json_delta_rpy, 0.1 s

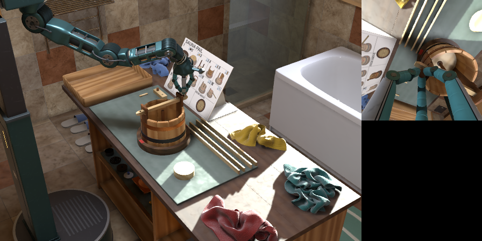R 567 -383 1084, 0 0 -100, -100 2 0, 8, tips 0 -12 151, 11 6 151, -11 6 152. Base. Camera -473 -1922 2184, 46 69 -56, 83 -56 -1

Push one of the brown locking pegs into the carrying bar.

{"arm": {"position": {"x": -0.2, "y": 0.1, "z": -2.5}, "grip": 0.00}}
